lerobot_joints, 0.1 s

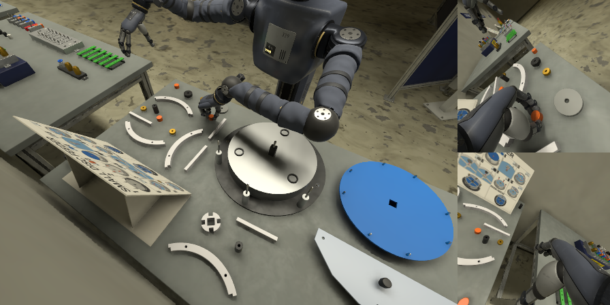R joints 27 74 2 112 72 -88 20, 480 -440 202, 0 0 -100, 100 -1 0, 96, tips 15 -12 123, 21 106 124, 4 106 125, -13 107 122, -28 104 102. L joints 79 23 -94 111 67 -50 18, 413 -77 20, 0 0 -100, -26 97 0, 16, tips 15 -32 124, 24 -63 126, 6 -63 124, -9 -40 59, -21 -39 54. Torso joints 603. Base. Camera 835 441 641, -43 -42 -80, -71 71 1
{"right_j1.pos": 26.5, "right_j2.pos": 74.5, "right_j3.pos": 2.1, "right_j4.pos": 111.6, "right_j5.pos": 72.3, "right_j6.pos": -87.9, "right_j7.pos": 20.5, "right_grip.pos": 100, "right_thumb_x.pos": 15.0, "right_thumb_y.pos": -12.0, "right_thumb_z.pos": 123.1, "right_index_x.pos": 21.1, "right_index_y.pos": 105.7, "right_index_z.pos": 124.2, "right_middle_x.pos": 4.0, "right_middle_y.pos": 106.3, "right_middle_z.pos": 125.3, "right_ring_x.pos": -12.5, "right_ring_y.pos": 106.7, "right_ring_z.pos": 121.6, "right_little_x.pos": -28.1, "right_little_y.pos": 104.4, "right_little_z.pos": 102.2, "left_j1.pos": 78.8, "left_j2.pos": 23.1, "left_j3.pos": -94.1, "left_j4.pos": 111.1, "left_j5.pos": 66.7, "left_j6.pos": -50.2, "left_j7.pos": 17.8, "left_grip.pos": 16, "left_thumb_x.pos": 15.1, "left_thumb_y.pos": -32.5, "left_thumb_z.pos": 123.6, "left_index_x.pos": 23.6, "left_index_y.pos": -63.3, "left_index_z.pos": 125.6, "left_middle_x.pos": 6.0, "left_middle_y.pos": -63.2, "left_middle_z.pos": 124.5, "left_ring_x.pos": -9.5, "left_ring_y.pos": -40.1, "left_ring_z.pos": 59.2, "left_little_x.pos": -21.0, "left_little_y.pos": -39.2, "left_little_z.pos": 53.8, "t1.pos": 603.0, "forward.pos": 0.0, "left.pos": 0.0, "turn_left.pos": 0.0}

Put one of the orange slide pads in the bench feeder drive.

{"right_j1.pos": 26.5, "right_j2.pos": 74.5, "right_j3.pos": 2.1, "right_j4.pos": 111.6, "right_j5.pos": 72.3, "right_j6.pos": -87.9, "right_j7.pos": 20.5, "right_grip.pos": 100, "right_thumb_x.pos": 14.9, "right_thumb_y.pos": -12.0, "right_thumb_z.pos": 123.1, "right_index_x.pos": 21.1, "right_index_y.pos": 105.6, "right_index_z.pos": 124.2, "right_middle_x.pos": 3.9, "right_middle_y.pos": 106.3, "right_middle_z.pos": 125.3, "right_ring_x.pos": -12.6, "right_ring_y.pos": 106.7, "right_ring_z.pos": 121.6, "right_little_x.pos": -28.2, "right_little_y.pos": 104.3, "right_little_z.pos": 102.2, "left_j1.pos": 79.1, "left_j2.pos": 23.1, "left_j3.pos": -93.9, "left_j4.pos": 111.2, "left_j5.pos": 67.1, "left_j6.pos": -50.4, "left_j7.pos": 17.8, "left_grip.pos": 1, "left_thumb_x.pos": 17.1, "left_thumb_y.pos": -49.5, "left_thumb_z.pos": 117.5, "left_index_x.pos": 21.7, "left_index_y.pos": -52.0, "left_index_z.pos": 122.1, "left_middle_x.pos": 5.9, "left_middle_y.pos": -54.9, "left_middle_z.pos": 121.3, "left_ring_x.pos": -9.5, "left_ring_y.pos": -41.1, "left_ring_z.pos": 57.1, "left_little_x.pos": -21.0, "left_little_y.pos": -40.2, "left_little_z.pos": 52.4, "t1.pos": 603.0, "forward.pos": 0.0, "left.pos": 0.0, "turn_left.pos": 0.0}
